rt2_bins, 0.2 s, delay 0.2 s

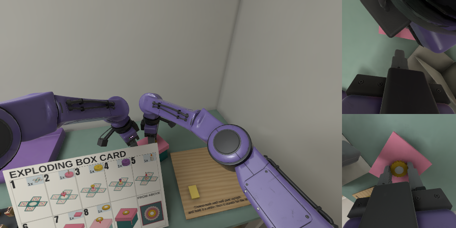R 637 -2 106, 1 5 -100, 98 -21 0, 39. L 589 75 139, 9 -17 -98, -86 -51 0, 0. Base. Camera 133 -13 639, 79 -12 -60, -15 -99 0

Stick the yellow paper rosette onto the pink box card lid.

0 128 128 131 128 128 128 174 128 128 128 128 128 128 255 128 128 128
